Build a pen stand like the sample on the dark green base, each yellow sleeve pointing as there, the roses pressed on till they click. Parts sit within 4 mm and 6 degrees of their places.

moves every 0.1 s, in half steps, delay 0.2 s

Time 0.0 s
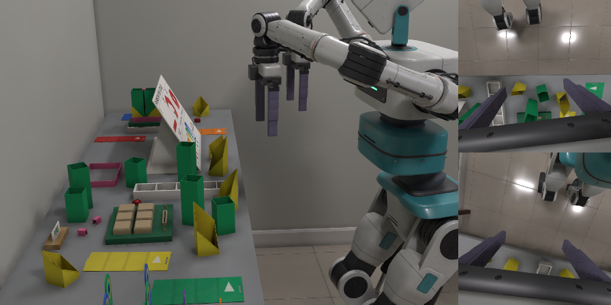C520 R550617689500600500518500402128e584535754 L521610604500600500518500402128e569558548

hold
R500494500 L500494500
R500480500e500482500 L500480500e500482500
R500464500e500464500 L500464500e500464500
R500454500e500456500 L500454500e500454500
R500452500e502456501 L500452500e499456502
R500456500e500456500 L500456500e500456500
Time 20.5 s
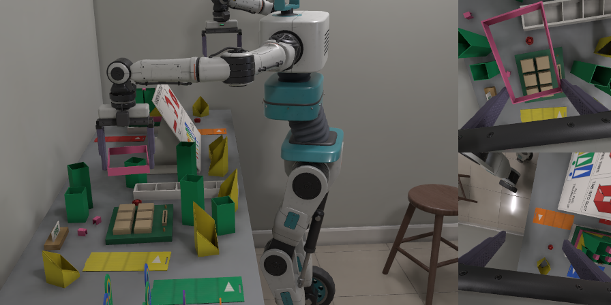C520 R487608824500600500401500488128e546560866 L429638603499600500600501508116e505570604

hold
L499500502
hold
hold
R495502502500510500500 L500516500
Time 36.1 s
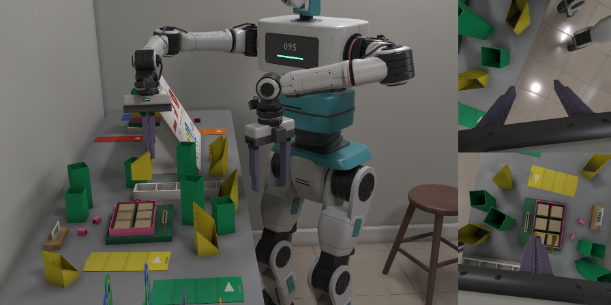C520 R441640614502597475400500493000e446570706 L517648592501600500585499552074e588565578

R503546497 L419514515499524502468
R503520499 L442510512499518502500
R500506500 L462506507499512502500
L481502503
hold
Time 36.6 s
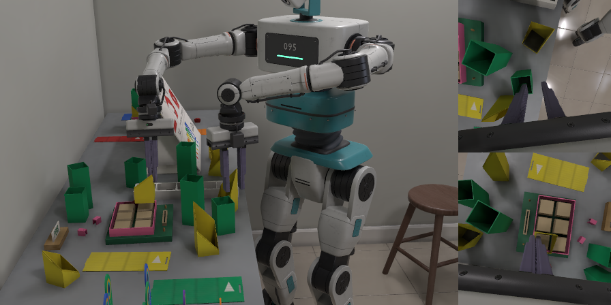C520 R441651613502597474400500493000e447576704 L497651596501600500594499534020e569569584

hold
L501500498
hold
hold
R498506499 L500512500
R495514498 L499526502
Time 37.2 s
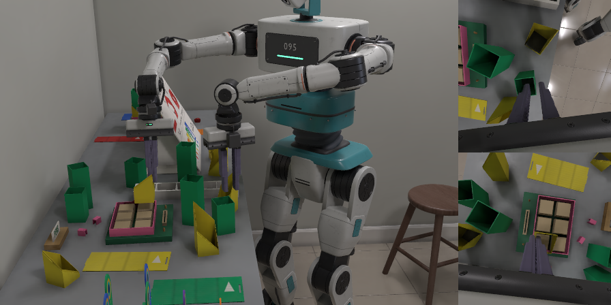C520 R441651613502597474400500493000e447576704 L496651596500600500594500534020e569569585

R496518498 L499534502
R498518499 L499536502
R500516500 L499534502
R500516500 L500528500499500502480
R501516503 L501516498
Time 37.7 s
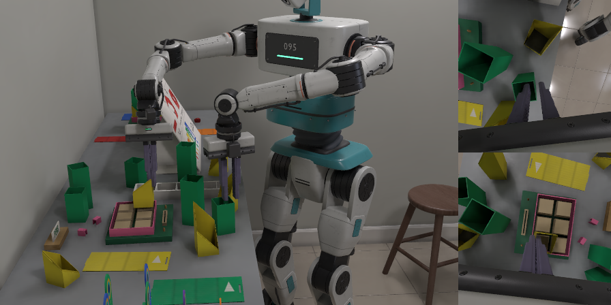C520 R441655613502597474400500493000e447578704 L496659597501600500594500534020e568574585

R503514503
R503512503
R501514503
R501516503
R503514503
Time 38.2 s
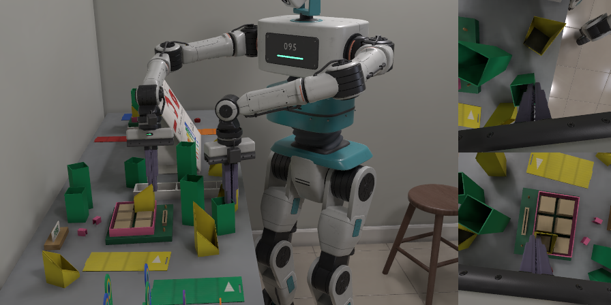C520 R441659613502597474400500493000e447580704 L496661597500600500594500534000e568575585

R502510501
R500506500
hold
hold
R500502500500500500513
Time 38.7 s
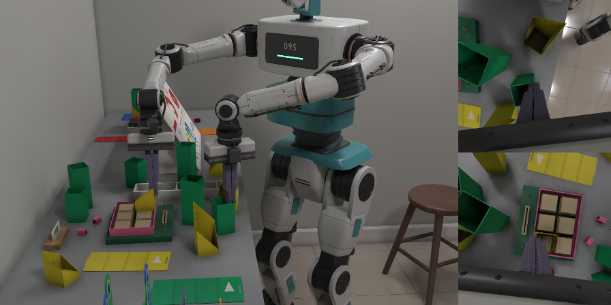C520 R441662614502597474400500493000e447581704 L496661597500600500594500534000e568575585

hold
hold
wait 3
R500490500 L500496500
R500474500 L500486500
R500454500 L500470500
